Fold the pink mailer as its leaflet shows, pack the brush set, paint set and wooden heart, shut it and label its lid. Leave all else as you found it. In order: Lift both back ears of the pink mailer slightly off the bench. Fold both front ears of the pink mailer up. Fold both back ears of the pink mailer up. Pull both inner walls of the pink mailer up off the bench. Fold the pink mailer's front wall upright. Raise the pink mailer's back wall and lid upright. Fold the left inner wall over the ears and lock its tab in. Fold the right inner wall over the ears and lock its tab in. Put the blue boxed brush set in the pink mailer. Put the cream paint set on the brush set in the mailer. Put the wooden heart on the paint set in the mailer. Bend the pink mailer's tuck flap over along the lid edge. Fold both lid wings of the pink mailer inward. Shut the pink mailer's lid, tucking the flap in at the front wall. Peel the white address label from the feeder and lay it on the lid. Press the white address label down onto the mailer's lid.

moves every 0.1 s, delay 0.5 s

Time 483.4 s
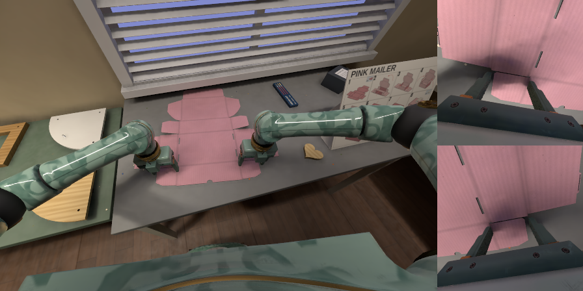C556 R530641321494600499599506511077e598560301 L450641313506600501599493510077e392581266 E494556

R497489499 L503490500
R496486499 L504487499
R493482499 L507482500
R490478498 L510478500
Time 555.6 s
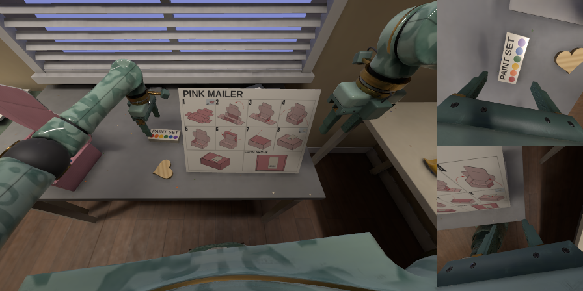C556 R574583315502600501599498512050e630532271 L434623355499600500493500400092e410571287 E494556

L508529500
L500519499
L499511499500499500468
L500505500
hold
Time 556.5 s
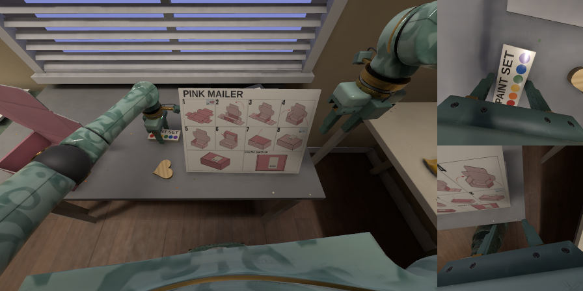C556 R574583315502600501599498512050e630532271 L441640355499600500493500400054e418577287 E494556

L500477497500501500500
L499455491500502500500
L493450475501502500500
L489462457500502500500
L486474445499502500500
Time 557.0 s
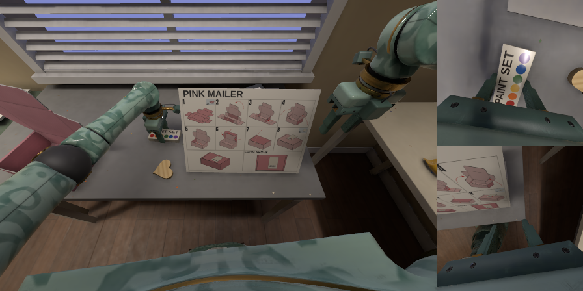C556 R574583315502600501599498512050e630532271 L441640355499600500493500400054e418577287 E494556

L485482440498502500500
L484487439498502500500
L480488441499502500500
L469489449499502500500
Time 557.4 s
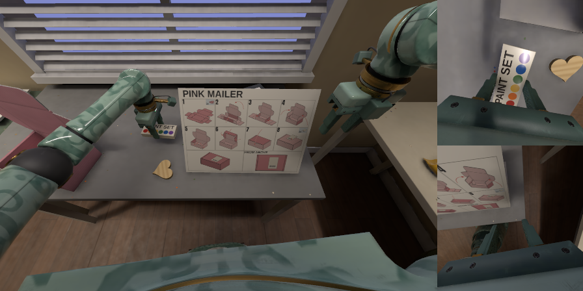C556 R574583315502600501599498512050e630532270 L439625348499600502491501400054e410576284 E494556

L457491459498502500500
L446495473498503500500
L440498485
L437499492500502500500
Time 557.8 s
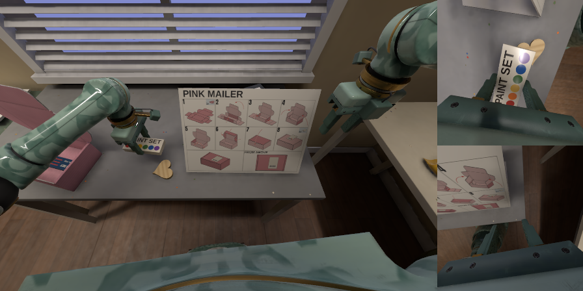C556 R574583315502600501599498512050e630532270 L433618324499600501488501401054e390574270 E494556

L437499495500502501500
L437499497500502501500
L438499501500502501500
L438499506501502500500
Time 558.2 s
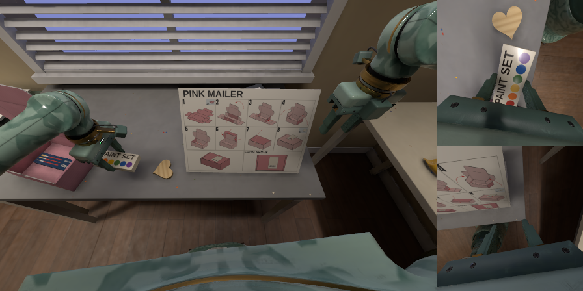C556 R574583315502600501599498512050e630532271 L415616310499600500485500401054e374568253 E494556

L439500511501502500500
L439500514500502501500
L440500517500502501500
L443500517500502501500
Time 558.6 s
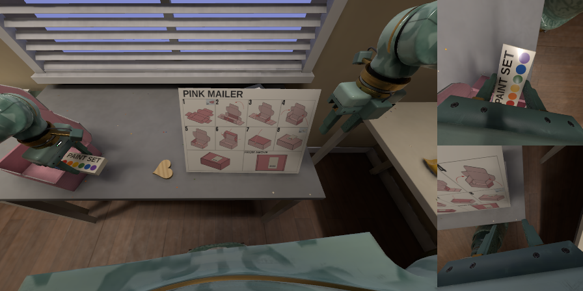C556 R574583315502600501599498512050e630532271 L388616308499600499482499402054e367561240 E494556

L450500515501502501500
L468500510
L484500505
hold
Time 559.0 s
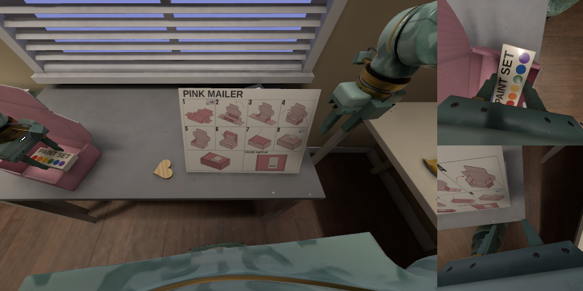C556 R574583315502600501599498512050e630532271 L363616312500600499479499402054e367559240 E494556

L499499501
hold
hold
hold
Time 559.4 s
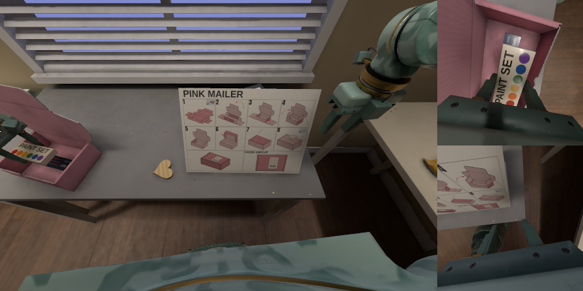C556 R574583315502600501599498512050e630532270 L345616317500600499477499403054e370561249 E494556

hold
L502513504
L504528508500501500500
L504536508
L502535505
L501529501
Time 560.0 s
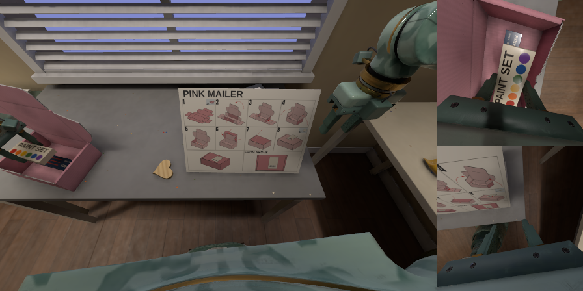C556 R574583315502600501599498512050e630532271 L344616318499600499477499403054e371561250 E494556

L501522499
L500514499
L500507500
L500502500
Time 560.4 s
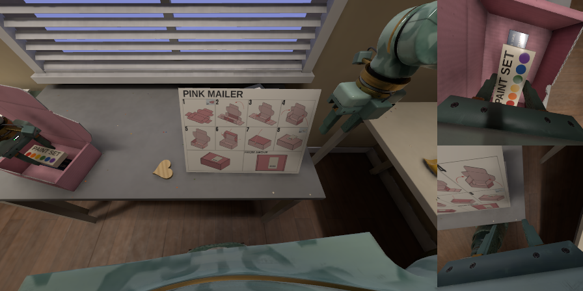C556 R574583315502600501599498512050e630532270 L345628320500600499476499403054e374565254 E494556

L500502500500500500518
hold
hold
hold
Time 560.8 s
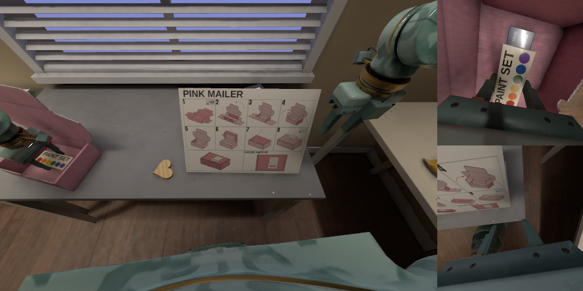C556 R574583315502600501599498512050e630532270 L345636321499600499476499403054e377569256 E494556

hold
hold
hold
L501474500500501500500
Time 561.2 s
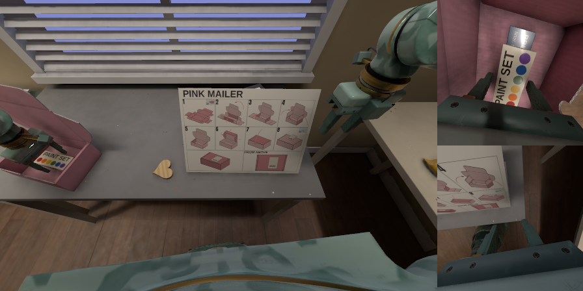C556 R574583315502600501599498512050e630532270 L345637321499600499476499403072e377569257 E494556

L504450499500503500500
L518446494500503500500
L536460488500503500500
L549477483500504500500
L557490481499504499500
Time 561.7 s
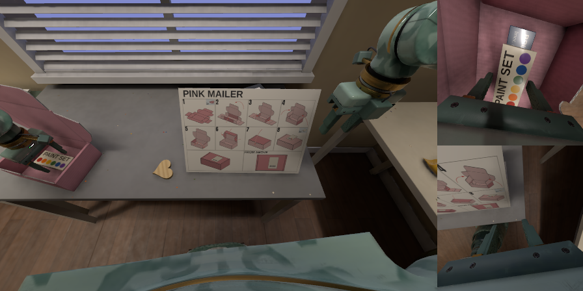C556 R574583315502600501599498512050e630532270 L345637321499600499476499403072e377569257 E494556

L561497481499503499500
L562499481499503499504
L561500480499503499500
L561500481500504498508
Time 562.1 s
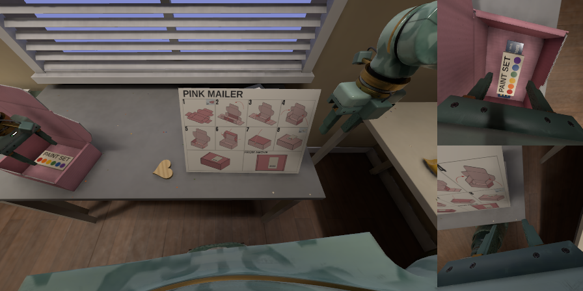C556 R574583315502600501599498512050e630532271 L353618319498600500473499404072e371563248 E494556

L561502486500504498500
L563504493499503499508
L563507504499503499500
L561509513499503499508
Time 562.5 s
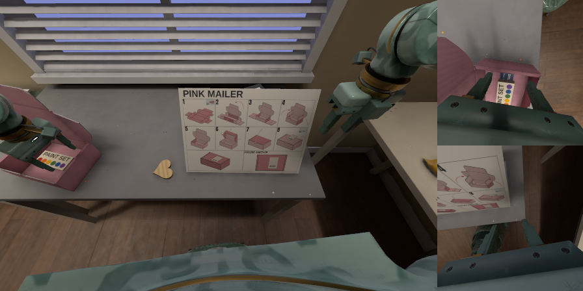C556 R574583315502600501599498512050e630532271 L377616311497600500468499405076e367561240 E494556

L559510519500504499500e531528540
L555511522500504500508
L553511522500503500500
L547509520500502500500
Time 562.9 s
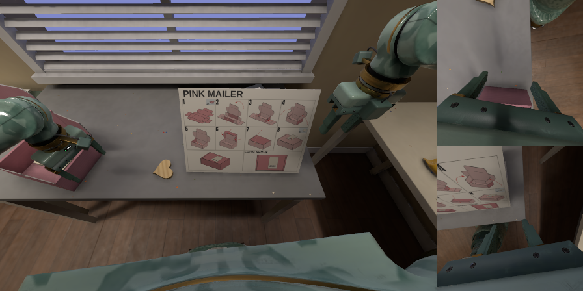C556 R574583315502600501599498512050e630532271 L402616306498600500463500407092e369564242 E494556

L532506514501502499500
L516503507
L505501502
L501500500
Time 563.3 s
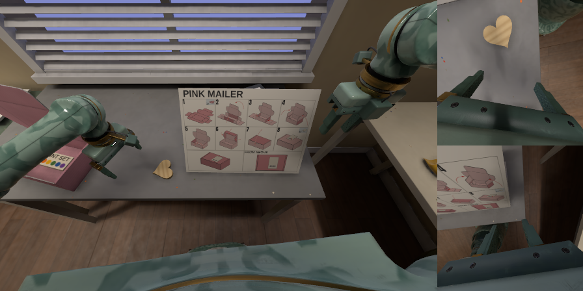C556 R574583315502600501599498512050e630532271 L426621313499600500459499409108e381574258 E494556

L500500500500500500500
hold
L502503498500500500488
L513520492500498500500
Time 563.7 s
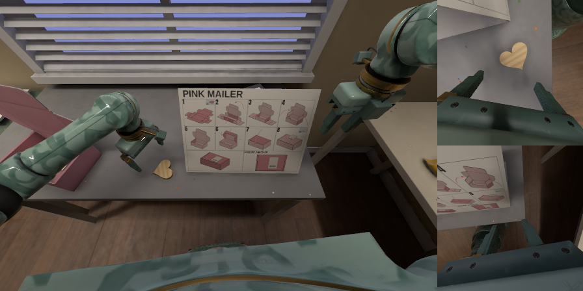C556 R574583315502600501599498512050e630532270 L440624319499600500456500410108e391578268 E494556

L522536487500497500500e517526492
L518538489
L507528495
L501518499
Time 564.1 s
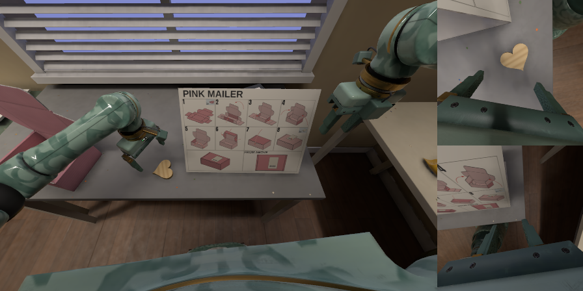C556 R574583315502600501599498512050e630532270 L441624320499600500456500410108e391578268 E494556

L499511500501500500466
L500505500
L500501500
L500500500
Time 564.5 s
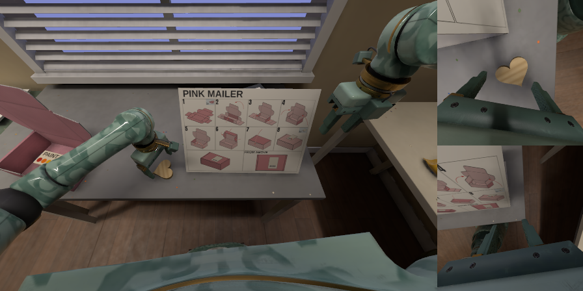C556 R574583315502600501599498512050e630532270 L447635316499600500459499409096e396586265 E494556

hold
hold
L493477498500500500490
L484456497
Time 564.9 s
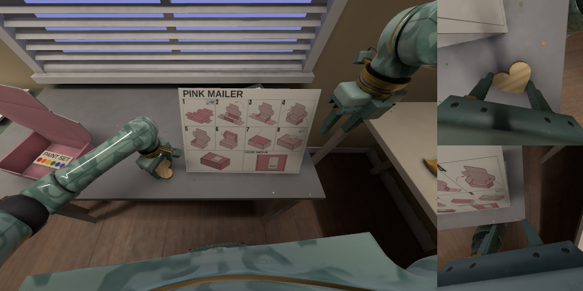C556 R574583315502600501599498512050e630532270 L447641316499600501459500409069e397589264 E494556

L466456493
L451469490
L441479488499499500500
L438483488499497500500e466479466
L439485487499496500500
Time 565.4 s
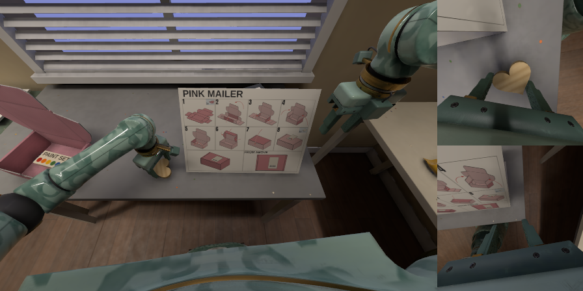C556 R574583315502600501599498512050e630532270 L446635315499600501459501409069e396587264 E494556

L440485488500496501500
L439486491500496501500
L438489495500496500500
L437492500500496500500
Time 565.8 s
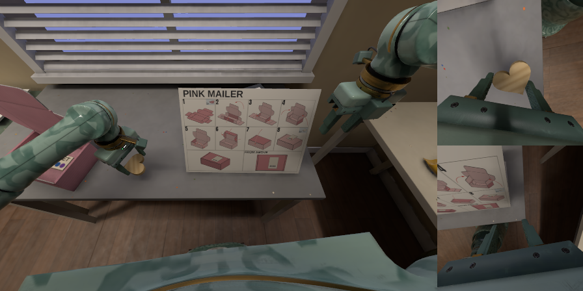C556 R574583315502600501599498512050e630532270 L425623312499600500460500409069e382576258 E494556

L437494506500497500500
L438497511500497501500
L439499515500496501500
L439501516501496501500
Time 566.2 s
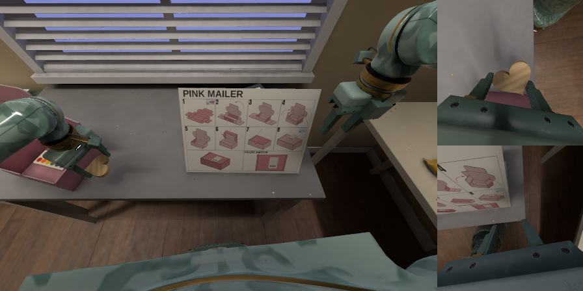C556 R574583315502600501599498512050e630532271 L400617307499600500465499406069e370566244 E494556

L440501516501496501500
L442501515500496501500
L449501514500497501500
L466501509500498501500
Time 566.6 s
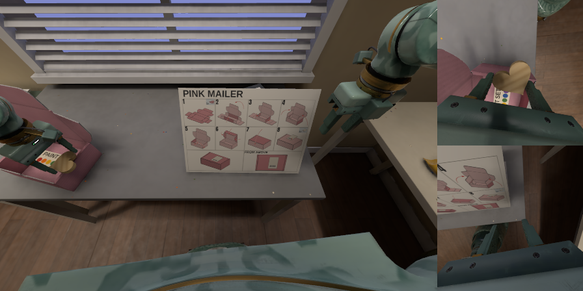C556 R574583315502600501599498512050e630532270 L374615310500600499470499405069e367560238 E494556

L484500505
L495499502
hold
hold
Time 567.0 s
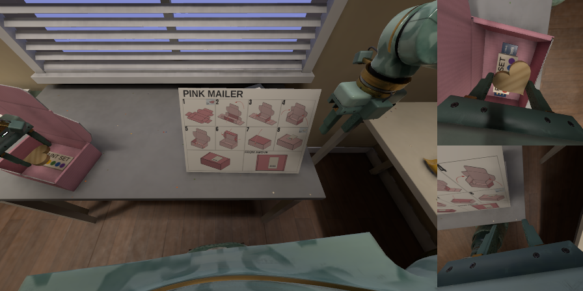C556 R574583315502600501599498512050e630532271 L349616316500600499475499403069e369562246 E494556

hold
hold
L502519506
L504537511
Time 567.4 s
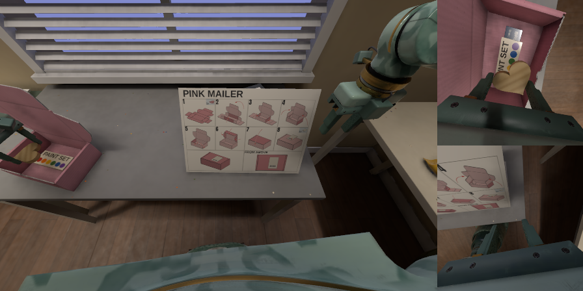C556 R574583315502600501599498512050e630532271 L342616318499600499476499403069e372562253 E494556

L504537509
L501524503
L500514499501500501500
L500508499
L500504500
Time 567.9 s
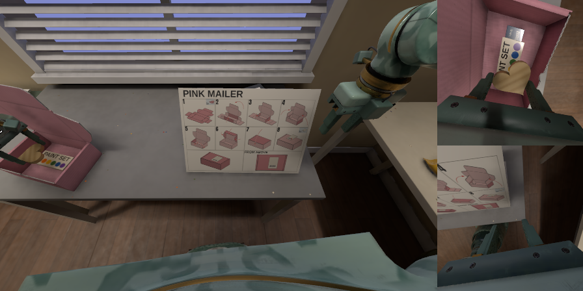C556 R574583315502600501599498512050e630532271 L342621320500600499476499403069e373563254 E494556

L501501501500500500518
hold
L500499499
hold
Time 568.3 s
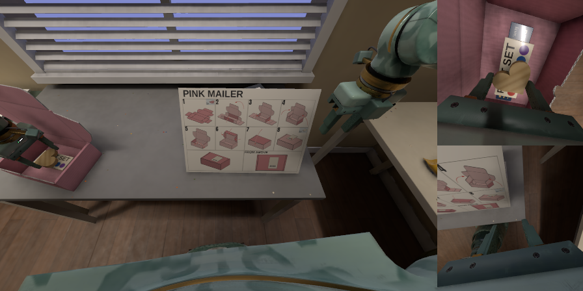C556 R574583315502600501599498512050e630532271 L343631321499600499476499403069e376567258 E494556

hold
hold
hold
hold
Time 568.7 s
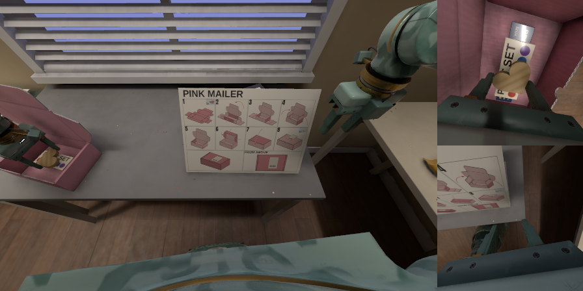C556 R574583315502600501599498512050e630532270 L343631321499600499476499403069e377567258 E494556

L504475499500490500500
L511453496500480500500
L528455490500476500500
L546473484500476500491
L557487480500476499500
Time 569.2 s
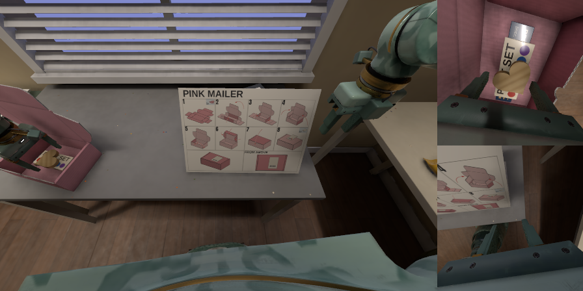C556 R574583315502600501599498512050e630532270 L343631321499600499476499403087e377567258 E494556

L560493479500476499491
L562495481499475498500
L563495484499475498492
L563494487499476498500
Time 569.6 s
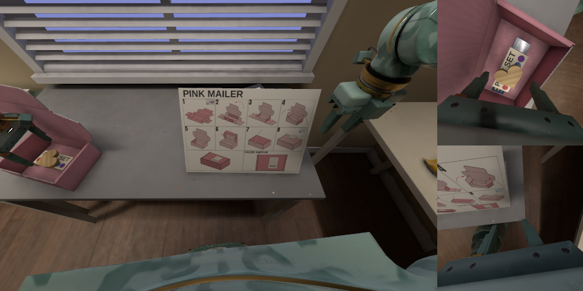C556 R574583315502600501599498512050e630532271 L351617319498600500503500400087e372564251 E494556

L564492489500476499493
L564491490500475499500
L559492491500477499500
L538495494499486499500
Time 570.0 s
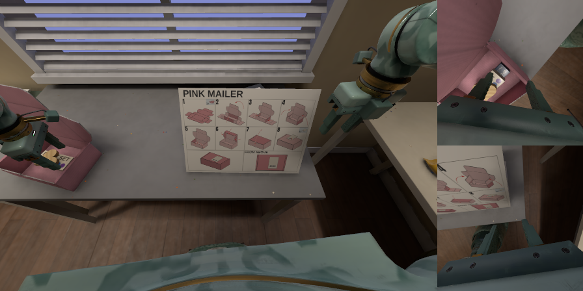C556 R574583315502600501599498512050e630532271 L375614311498600500537501407062e367560240 E494556

hold
L503499499500499499500
hold
hold
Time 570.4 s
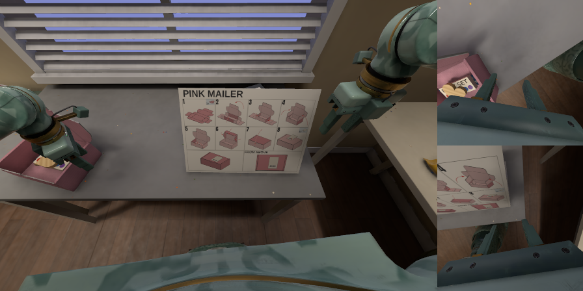C556 R574583315502600501599498512050e630532271 L401610307498600501567502426055e367559242 E494556

L500500500
B500502500
B499506499
B499511497
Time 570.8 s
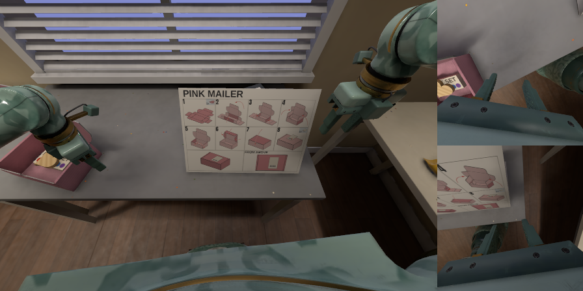C556 R574583315502600501599498512050e630532270 L408610306498600500573501431055e369560246 E494556

B498516496
B497520495
B497524495
B497529494
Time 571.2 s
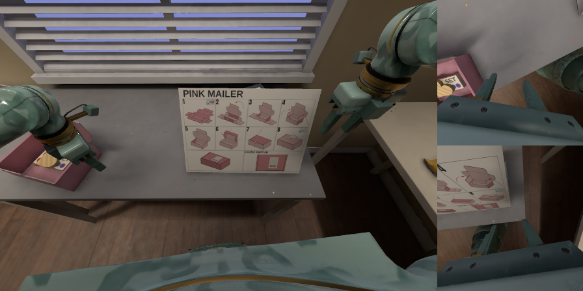C556 R574583315502600501599498512050e630532270 L408610306498600500573501431055e369560246 E494556

B496533493
L499500500 B495537491
B495540490
B495543490
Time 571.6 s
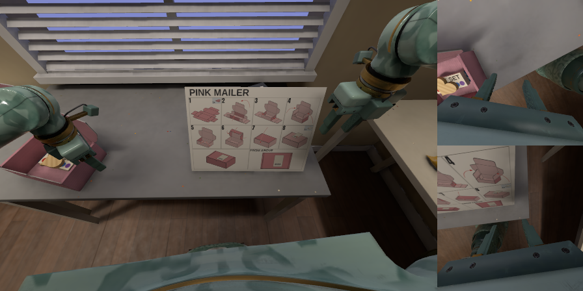C556 R574583315502600501599498512050e631532271 L408610306499600500573501431055e370560246 E494556

B495546490
B494550489
B494553487
B493554487
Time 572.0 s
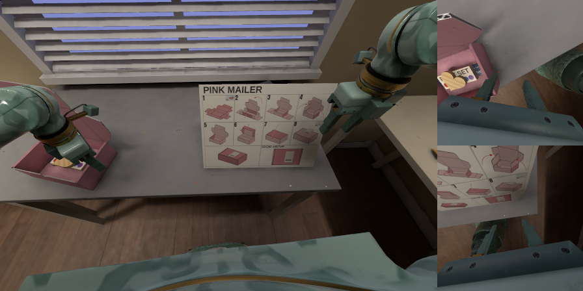C556 R574583315502600501599498512050e632532272 L408610306499600500573501431055e371560246 E494556

B493556487
B493558487
B493559486
B493561486
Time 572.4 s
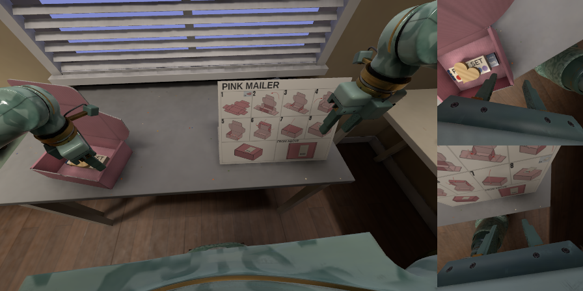C556 R574583315502600501599498512050e633532272 L408610306499600500573501431055e371560246 E494556

B493561486
B493561486
B493561486
B493561486
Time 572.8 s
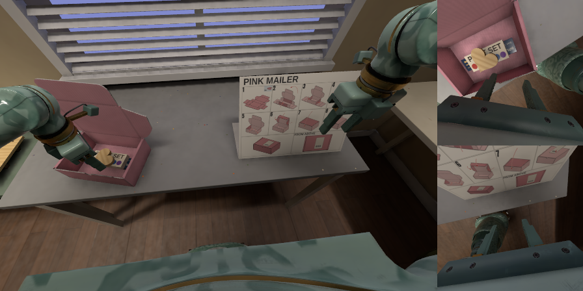C556 R574583315502600501599498512050e633532272 L408610306499600500573501431055e371560246 E494556

B493560486
B493559487
B493557487
B493555487
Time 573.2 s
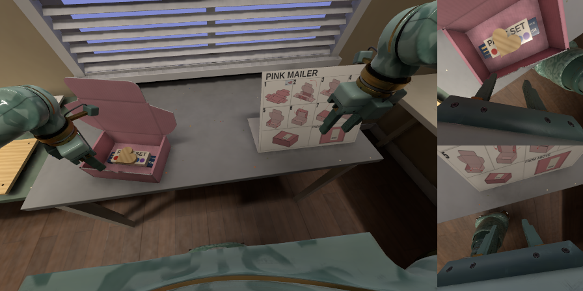C556 R574583315502600501599498512050e633532272 L408610306499600500573501431055e372560246 E494556

B494553487
B494551488
B494549489
B494545490
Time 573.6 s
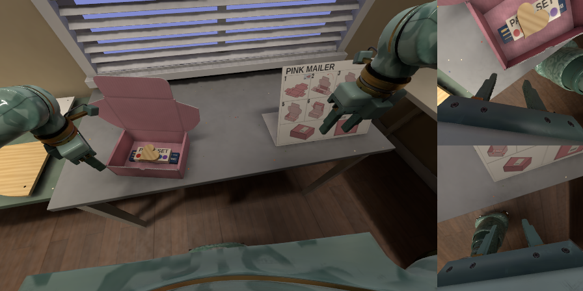C556 R574583315502600501599498512050e633532272 L408610306499600500573501431055e372560246 E494556

B495541491
B496538491
B496535492
B496531493
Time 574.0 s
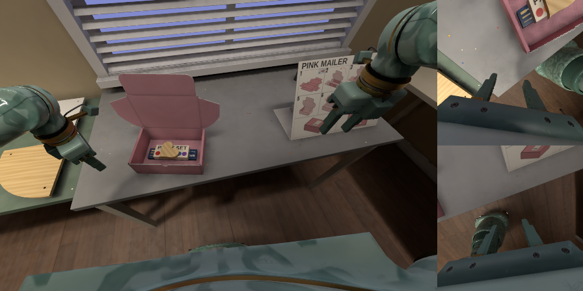C556 R574583315502600501599498512050e633532272 L408610306499600500573501431055e371560246 E494556

B497526494
B497522495
B498518496
B498513497
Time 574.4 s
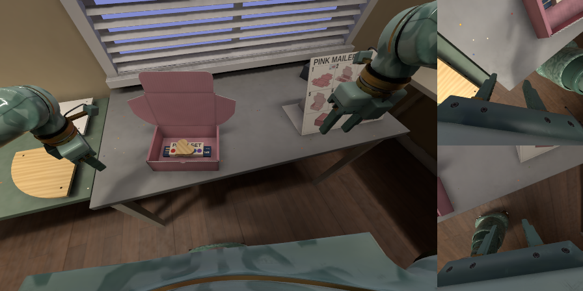C556 R574583315502600501599498512050e632532271 L408610306499600500573501431055e370560246 E494556

B499508498
B499504499
hold
hold
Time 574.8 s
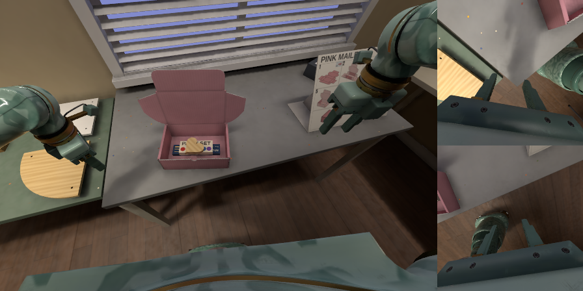C556 R574583315502600501599498512050e631532271 L408610306499600500573501431055e370560246 E494556

hold
R485499506498516502500 L519502511497489492500
R469498513496531504500 L539505522494479483484
R460498517492536508500 L547506528492474480500
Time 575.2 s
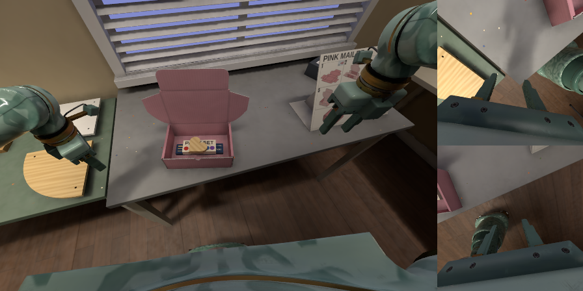C556 R574583315502600501599498512050e630532271 L408610306499600500573501431055e369560246 E494556

R459498516488534512500 L547506528492474479469
R459497514485532517500 L548504528493473479500
R458496514483529521496 L548503529493473479480
R457495516482527524500 L547503530493473479500e523522515
R457494517481525526497 L546505529493475481500
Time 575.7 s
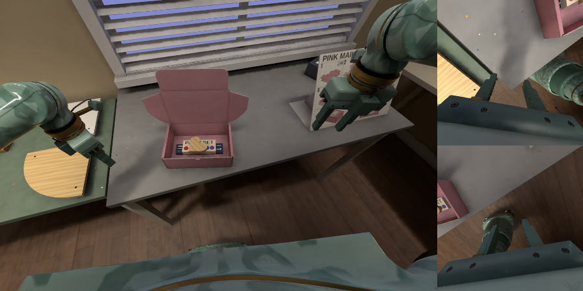C556 R568582318499600498600501490050e627530277 L415611311510599497582490443051e372563252 E494556

R458492519481523527500 L540511518496484488500
R460492523482521529497 L531516507
R464491528482521530500e492529508 L518512501
R469491532482520530497e490543506
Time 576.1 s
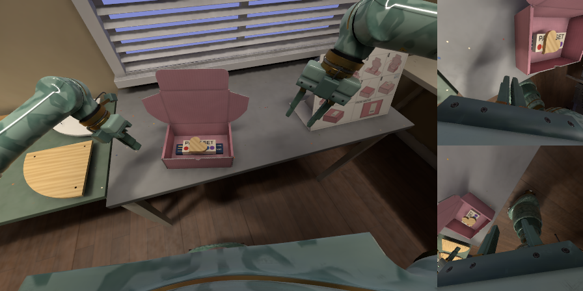C556 R551582324474595483583513445045e620530286 L435613323540592496589460479000e380570261 E494556

R475490535483519530500e485560504 L501500499
R481490537483517531497e479569500 L500500499500500499500
R486490539483517532500
R487491539484516531500
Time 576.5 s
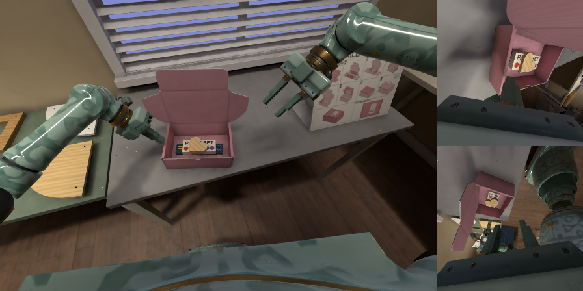C556 R533580331435572475553518417039e616536291 L452618331556583501583444503000e389578266 E494556

R485496529489512521500e465545498
R482501515e472526501
R486501504500502503500
hold
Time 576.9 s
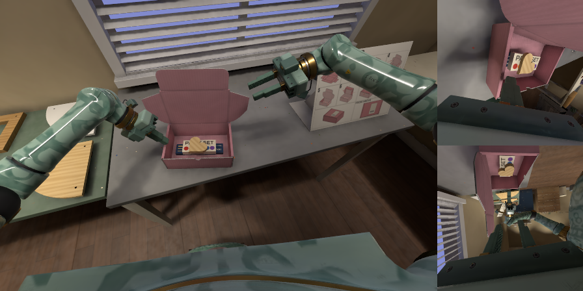C556 R521575345407532482522510403034e609558293 L454618331556583501583444503000e390579266 E494556

R500500500
hold
R498499499500500500497
R486499499e491506501 L498503500
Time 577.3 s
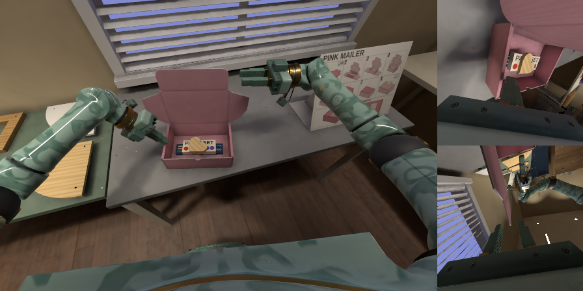C556 R514574357400502495505498400034e596577293 L454619331557582501582443503000e390579266 E494556

R473499499501501499496e480512502 L497507501
R476499499e481512501 L499510501
R489499500501501500473e489507500 L501509500
R499500500500500500500e496504500 L502507499
